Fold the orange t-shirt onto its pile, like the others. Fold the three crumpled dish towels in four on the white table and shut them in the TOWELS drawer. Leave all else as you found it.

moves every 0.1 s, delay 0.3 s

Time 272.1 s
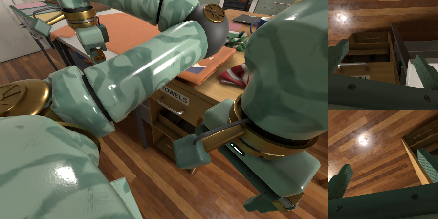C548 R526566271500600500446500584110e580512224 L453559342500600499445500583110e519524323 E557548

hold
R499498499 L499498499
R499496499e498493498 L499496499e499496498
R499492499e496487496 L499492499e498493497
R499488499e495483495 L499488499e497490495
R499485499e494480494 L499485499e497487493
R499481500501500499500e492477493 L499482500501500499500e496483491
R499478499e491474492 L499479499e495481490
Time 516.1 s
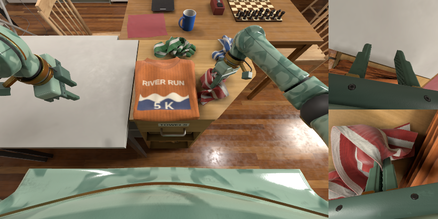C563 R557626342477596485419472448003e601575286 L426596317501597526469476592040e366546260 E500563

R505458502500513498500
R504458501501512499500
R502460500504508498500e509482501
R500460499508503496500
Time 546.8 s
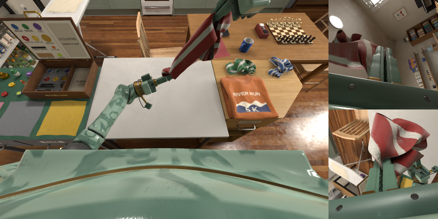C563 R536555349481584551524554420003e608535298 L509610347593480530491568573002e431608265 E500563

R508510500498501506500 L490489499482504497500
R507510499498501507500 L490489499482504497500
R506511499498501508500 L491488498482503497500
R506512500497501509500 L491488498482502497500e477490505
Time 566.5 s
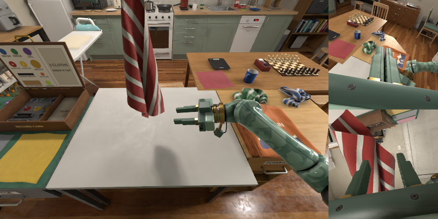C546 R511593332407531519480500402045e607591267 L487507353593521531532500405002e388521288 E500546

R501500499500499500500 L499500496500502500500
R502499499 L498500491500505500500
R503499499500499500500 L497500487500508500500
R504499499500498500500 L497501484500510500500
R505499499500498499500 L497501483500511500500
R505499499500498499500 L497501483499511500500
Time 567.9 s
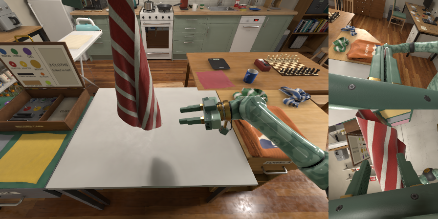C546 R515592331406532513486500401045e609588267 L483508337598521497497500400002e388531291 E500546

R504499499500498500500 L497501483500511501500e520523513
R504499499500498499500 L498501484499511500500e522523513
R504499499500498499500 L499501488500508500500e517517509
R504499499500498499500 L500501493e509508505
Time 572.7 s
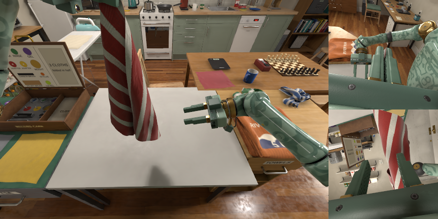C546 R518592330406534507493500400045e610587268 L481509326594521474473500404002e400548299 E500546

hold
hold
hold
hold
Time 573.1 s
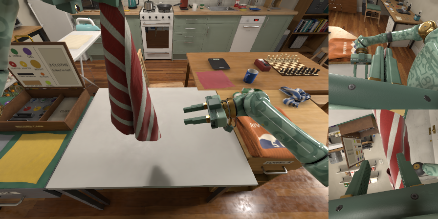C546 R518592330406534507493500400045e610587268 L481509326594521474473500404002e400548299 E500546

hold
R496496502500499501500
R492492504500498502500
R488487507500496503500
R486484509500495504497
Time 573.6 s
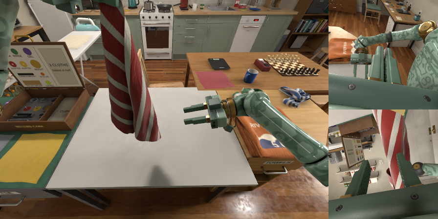C546 R518592330406534507493500400045e610587268 L481509326594521474473500404002e400548299 E500546

R485483510500495505500
R485483510500495505500
R485482510500495505500
R485482510500495505500
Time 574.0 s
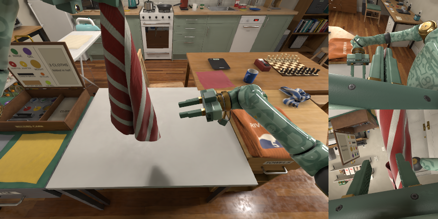C546 R513586334404529501499499400042e605586274 L481509326594521474473500404002e400548299 E500546

R484483509500495505500
R485483509500496504500
R488486507501497503500
R492490505501498502500
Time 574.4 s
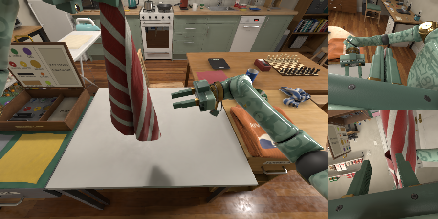C546 R507579338403522493507499400042e598585281 L481509326594521474473500404002e400548299 E500546

R496495502500498502500
hold
R500500500
hold
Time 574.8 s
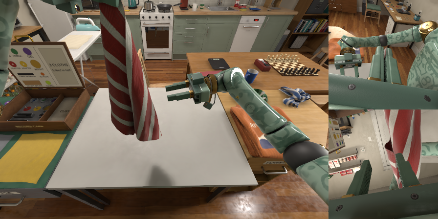C546 R502574341402518489511500401042e591583287 L481509326594521474473500404002e400548299 E500546

hold
hold
hold
hold
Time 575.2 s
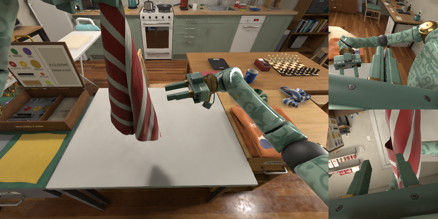C546 R502574342402517488512500401042e590583288 L481509326594521474473500404002e400548299 E500546

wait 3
R498502500500502500500
R495505501500504501500
R491508502500505503500
R489509503500506503500
R487509502500506503500
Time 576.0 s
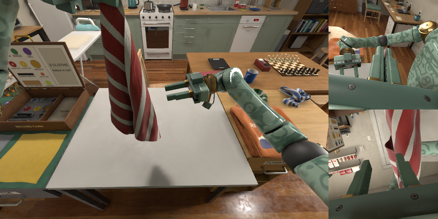C546 R502574342402517489511500401042e591584287 L481509326594521474473500404002e400548299 E500546

R487508502500506504500
R487507502500507504500
R487507501500507503500
R487506500500506503500
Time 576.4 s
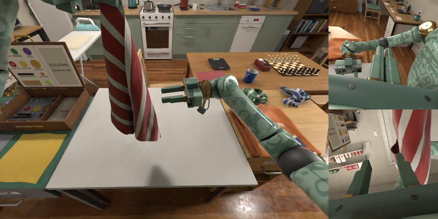C546 R497578343401513497503500400042e588589285 L481509326594521474473500404002e400548299 E500546

R487505500500506504500
R486503500500506503500
R486501500500505502500
R484500499500503502500
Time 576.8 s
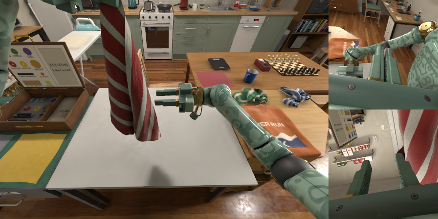C546 R492581343401508506494500400042e585594281 L481509326594521474473500404002e400548299 E500546

R483499499
R482499499
R483499498
R487500497
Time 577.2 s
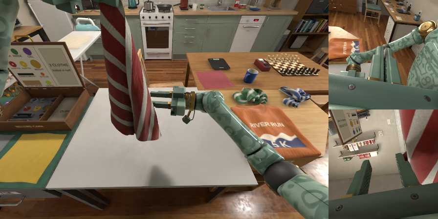C546 R485582344401504513487500401042e580597279 L481509326594521474473500404002e400548299 E500546

R492500496
R496499493
R498499490
R500499486
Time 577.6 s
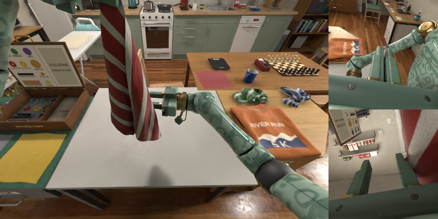C546 R479582343401504513487500401042e576598281 L481509326594521474473500404002e400548299 E500546

R500498483
R500499484
R499499488
hold
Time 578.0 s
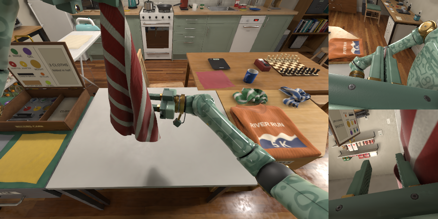C546 R477582339401504514486500401042e577599279 L481509326594521474473500404002e400548299 E500546

R500499498
hold
hold
hold
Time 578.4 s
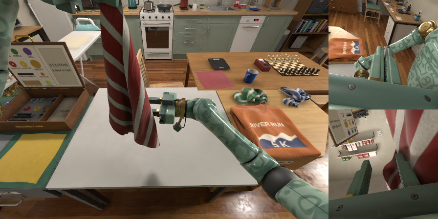C546 R477582335401504514486500401042e579600277 L481509326594521474473500404002e400548299 E500546

hold
hold
hold
hold
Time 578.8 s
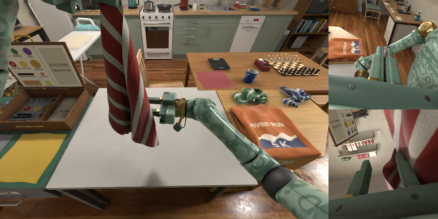C546 R477581334401504513487500401042e579600277 L481509326594521474473500404002e400548299 E500546

hold
hold
hold
hold
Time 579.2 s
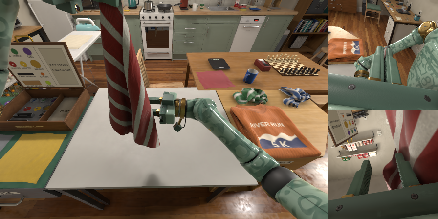C546 R477581334401504513487500401042e579600277 L481509326594521474473500404002e400548299 E500546

hold
hold
hold
hold
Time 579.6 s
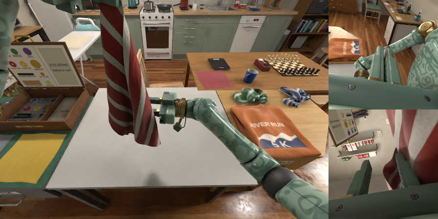C546 R477581334401504513487500401042e579600277 L481509326594521474473500404002e400548299 E500546

hold
hold
hold
hold
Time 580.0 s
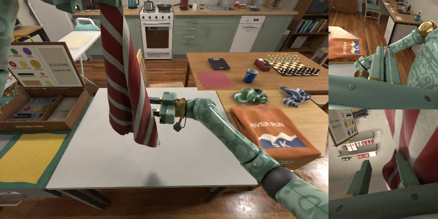C546 R477581334401504513487500401042e579600277 L481509326594521474473500404002e400548299 E500546

hold
hold
hold
R500497499
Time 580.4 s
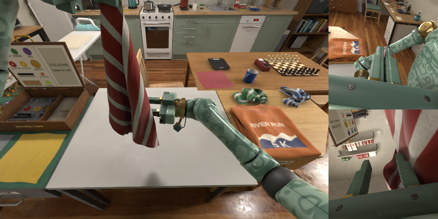C546 R477581334401504513487500401042e579600277 L481509326594521474473500404002e400548299 E500546

R500494499
R500491500
R500489500
R500487499
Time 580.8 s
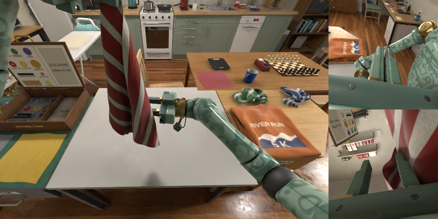C546 R477581334401504513487500401042e579600277 L481509326594521474473500404002e400548299 E500546

R500487499
R500488499
R500487499
R500487499
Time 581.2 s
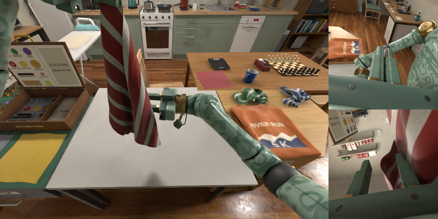C546 R477576334401504513487500401042e580598279 L481509326594521474473500404002e400548299 E500546

R500488500
R500491500
R500493499
hold
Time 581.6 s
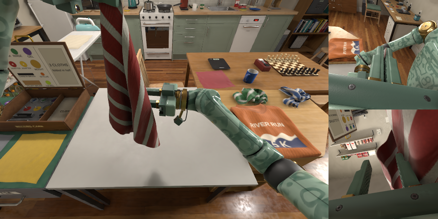C546 R477571334401504513487500401042e581596281 L481509326594521474473500404002e400548299 E500546

hold
hold
hold
hold
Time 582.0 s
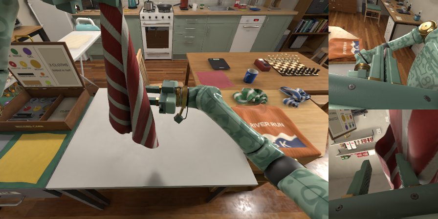C546 R477569334401504514486500401042e581594282 L481509326594521474473500404002e400548299 E500546

R500499500500500500490
hold
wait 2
R500500499500500500492
hold
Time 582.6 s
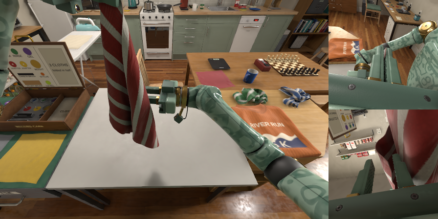C546 R477569335401504514486500401032e581594282 L481509326594521474473500404002e400548299 E500546

hold
hold
R501499500500500500492
hold
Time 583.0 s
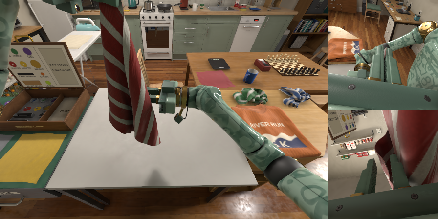C546 R477569334401504513486500401024e581594282 L481509326594521474473500404002e400548299 E500546

hold
R500500499
R500500499500500500484
hold
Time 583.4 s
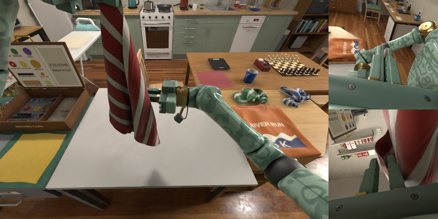C546 R477569335401504513486500401016e581594282 L481509326594521474473500404002e400548299 E500546

hold
hold
hold
hold
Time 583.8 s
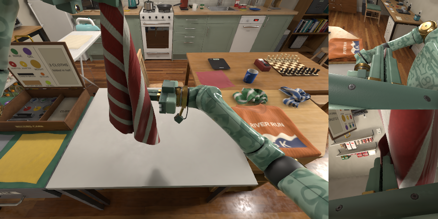C546 R477569334401504513487500401002e581594282 L481509326594521474473500404002e400548299 E500546

hold
hold
hold
hold
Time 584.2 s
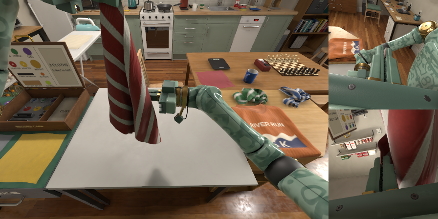C546 R477569335401504513487500401002e581594282 L481509326594521474473500404002e400548299 E500546

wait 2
R502499500501501498500 L499500500504501500500
R505499501502501496500 L498500501509501501500
R509498501502502495500 L497500502514501502500
R511498502502503494500e516487505 L496501502517500503500
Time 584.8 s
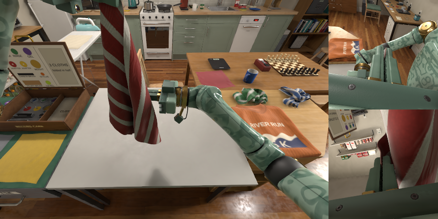C546 R477569335401504513487500401002e581594282 L481509326594521474473500404002e400548299 E500546

R512497502503503493500e516486505 L496501503519500503500
R511497502503503493500 L495501503519501503500
R511498502503503493500 L495502502519501503500
R511498502503503492500 L495502502519501503500
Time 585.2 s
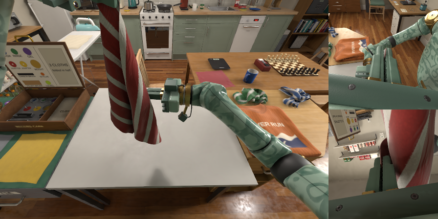C546 R480569335402510517484503401002e586591284 L480509327593527477472517406002e400547299 E500546

R511497501503502492500 L496502502518502504500
R511497502503502493500 L496502503518503504500
R511498502503503493500 L496502503518503505500
R511497502503503493500 L496502503518503505500e503497502
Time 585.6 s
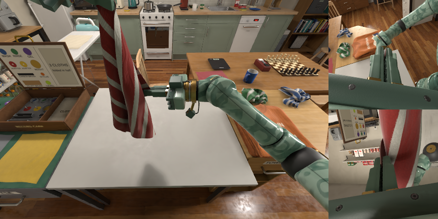C546 R485568336404520522480509402002e591586285 L478510329592536485470541414002e400545299 E500546

R511497502503503492500 L496502503519503505500e504500502
R511496502503503493500 L496503503518503505500e503500502
R511497502503503493500 L496502503518504506500e502499501
R511497501503503493500 L496502503518504506500
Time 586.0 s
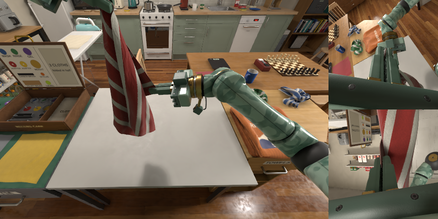C546 R490567337408528526478516404002e595581287 L476512330589545492464560429002e401544300 E500546

R510496501503503492500 L496502502517504506500
R510497501503503492500 L495503502517504507500
R510496502503503492500 L495503503517505507500
R511496502503503493500 L496503504517505508500
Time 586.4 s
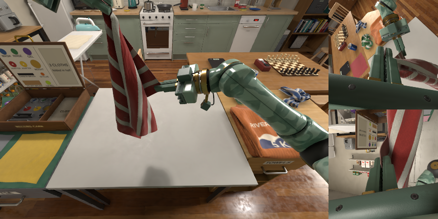C546 R494565338412536531475522406002e598576288 L475513332585552500455574449002e402544300 E500546

R511496502503502493500 L496502503517505507500e504501502
R511497502502502492500 L496502503517505507500
R510497501502503492500 L496503503517505508500
R510496501503503492500 L496503503516505509500
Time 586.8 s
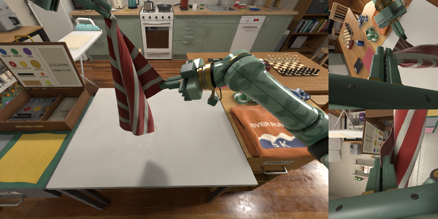C546 R499564339418544537474529408002e601571289 L474515333580559508445579471002e403543301 E500546

R511496502503503492500 L496503503516506510500
R511496502503503492500 L496503503516506510500
R510497501503503493500 L496503503516506510500e504502502
R510497501503503493500 L495503503516506509500
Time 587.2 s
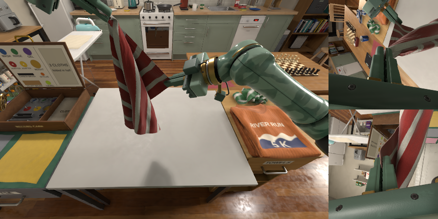C546 R503562340424551541474535410002e603566290 L473517335575564517436576495002e404544301 E500546

R510496502502503492500 L496503503515506510500
R510496502502503492500 L496503504515506511500
R510496501503503492500 L496503503514506511500e496496498
R511496501503503492500 L496504503514507511500e496497498
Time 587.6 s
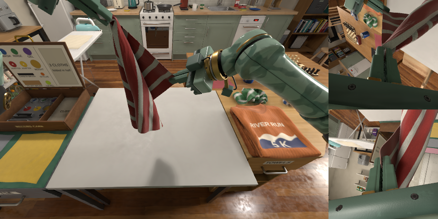C546 R507560341432556547474541413002e604561291 L472519336568569525427566518002e406544302 E500546

R510495501503503492500 L495504503514507512500e495497498
R510496502502503492500 L496504504514506512500e495497498
R510496502502503492500 L496504504513506511500
R509495501503503492500 L496504503513507511500
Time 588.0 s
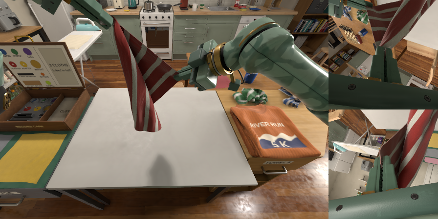C546 R511558342440561552475548416002e605555293 L471522338560572533421548538002e405544302 E500546

R509495501503503492500 L497504503513507513500
R509495501503503492500 L497504503512507514500e498496499
R510495502503503492500 L497505503511507514500e496496498
R509495501503503492500 L497505503511507513500e496497498
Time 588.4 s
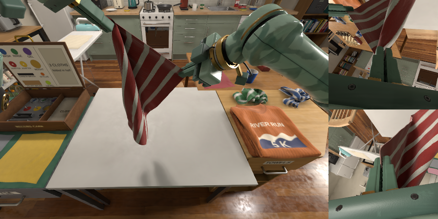C546 R514555343449565557477553419002e605550294 L470524340553574542420526554002e405544302 E500546

R508494501502503492500 L497506503511507514500e497498499
R508493501502503493500 L498506503511507514500e498500499
R508493502503503493500 L499506504511507514500e498500499
R508493501503502493500 L500506503510507514500e498499499
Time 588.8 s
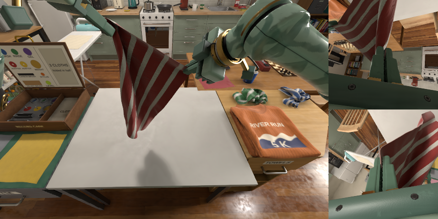C546 R518553344459567561480559422002e605545294 L469527341543576549424501565002e404543302 E500546

R507493501503503492500 L500506503509508515500e499499500
R507493501503503492500 L500506503508508515500e500498500
R506493501503503493500 L499507503508507515500e500498500
R506492501503503493500 L499507503508507515500e500499500
